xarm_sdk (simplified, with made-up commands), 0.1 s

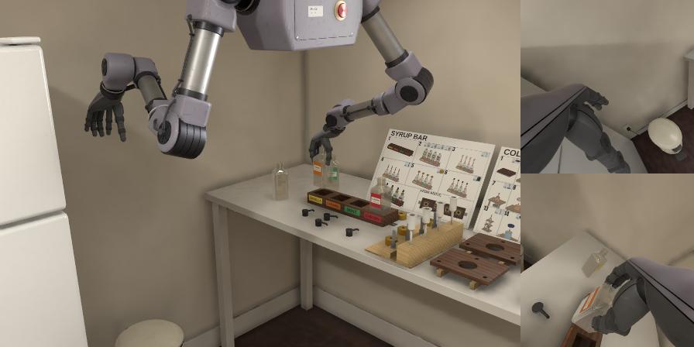R 311 -417 189, 1 0 -100, 100 -7 1, 50, tips 16 13 125, 23 78 125, 5 78 126, -13 77 122, -36 87 110. L 430 331 397, 0 0 -100, -100 0 0, 96, tips 15 12 123, 26 -105 124, 5 -106 125, -16 -106 122, -40 -102 103. Base. Camera -948 954 703, 73 -62 -29, -66 -75 -4
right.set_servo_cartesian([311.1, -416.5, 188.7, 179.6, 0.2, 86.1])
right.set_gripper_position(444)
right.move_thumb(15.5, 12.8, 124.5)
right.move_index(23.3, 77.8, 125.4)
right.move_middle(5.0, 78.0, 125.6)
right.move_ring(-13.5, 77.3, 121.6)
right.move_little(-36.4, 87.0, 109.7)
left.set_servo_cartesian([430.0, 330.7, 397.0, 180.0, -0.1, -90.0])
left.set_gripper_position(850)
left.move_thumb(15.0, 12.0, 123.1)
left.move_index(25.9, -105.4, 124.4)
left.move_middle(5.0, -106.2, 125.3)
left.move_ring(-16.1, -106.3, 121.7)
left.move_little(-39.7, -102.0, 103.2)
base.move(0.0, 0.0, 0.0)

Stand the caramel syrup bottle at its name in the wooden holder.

right.set_servo_cartesian([271.7, -442.6, 177.7, 179.6, 0.2, 88.6])
right.set_gripper_position(313)
right.move_thumb(17.6, 42.7, 118.4)
right.move_index(22.3, 61.4, 122.5)
right.move_middle(5.0, 68.6, 123.5)
right.move_ring(-13.5, 73.4, 121.0)
right.move_little(-37.4, 86.9, 109.8)
left.set_servo_cartesian([430.4, 330.7, 396.9, 180.0, 0.0, -90.0])
left.move_thumb(15.0, 11.9, 123.1)
base.move(0.0, -0.1, 0.0)
